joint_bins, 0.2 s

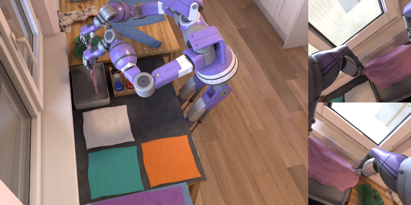R joints 72 43 -35 111 35 -86 40, 581 -208 245, 17 0 -99, 99 -1 17, 0, tips 16 41 125, 22 51 126, 5 51 126, -13 47 122. L joints 98 18 -69 100 32 -92 67, 583 -13 262, 18 0 -98, -98 1 -18, 0, tips 13 -42 124, 22 -50 126, 4 -50 126, -13 -47 122. Torso joints 454. Base. Camera 519 1186 1392, -14 -61 -78, -97 23 -1

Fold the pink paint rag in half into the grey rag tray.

133 124 122 114 123 139 125 1 128 128 128 128 128 128 128 128 128 128 128 128 131 124 128 113 126 137 121 1 128 128 128 128 128 128 128 128 128 128 128 128 128 128 128 128
